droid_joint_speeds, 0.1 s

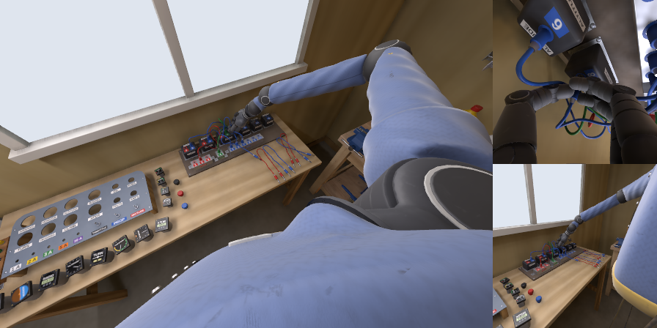R joints 83 51 -115 97 -22 -11 -23, 882 -261 105, 49 37 -79, -81 53 -25, 0, tips 0 -13 160, 15 0 158, -15 14 162. Torso joints 912. Base. Head -24 57. Camera 122 -36 865, 50 -22 -84, -40 -92 0

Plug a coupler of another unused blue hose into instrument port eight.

[0.00, 0.00, 0.00, 0.00, 0.00, 0.00, 0.00, 1.00, 0.000, 0.015, -0.005, 0.000, -0.022, -0.011, 0.000, -0.015, -0.005, 0.000, 0.000, 0.000, 0.00, 0.00, 0.00]
